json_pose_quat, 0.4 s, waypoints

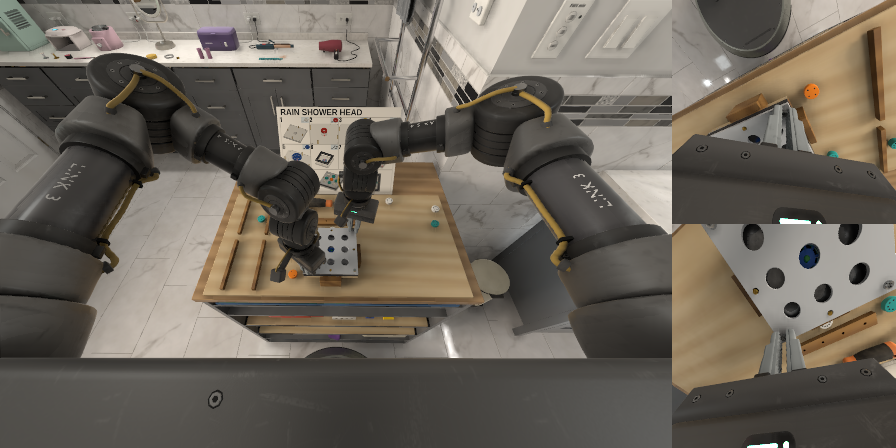R 506 -52 90, 0 1 -100, 29 96 0, 8. L 377 80 89, 1 0 -100, 63 77 0, 8. Base. Head 0 54. Camera 123 0 646, 58 0 -81, 0 -100 0
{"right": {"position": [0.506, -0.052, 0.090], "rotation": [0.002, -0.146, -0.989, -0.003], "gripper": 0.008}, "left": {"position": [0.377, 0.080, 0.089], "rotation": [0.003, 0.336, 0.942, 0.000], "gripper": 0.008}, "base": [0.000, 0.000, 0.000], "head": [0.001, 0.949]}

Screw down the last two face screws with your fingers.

{"right": {"position": [0.506, -0.052, 0.089], "rotation": [0.000, -0.583, -0.813, 0.000], "gripper": 0.004}, "left": {"position": [0.376, 0.081, 0.090], "rotation": [0.000, 0.738, 0.675, 0.000], "gripper": 0.006}, "base": [0.000, 0.000, -0.001], "head": [0.004, 0.945]}
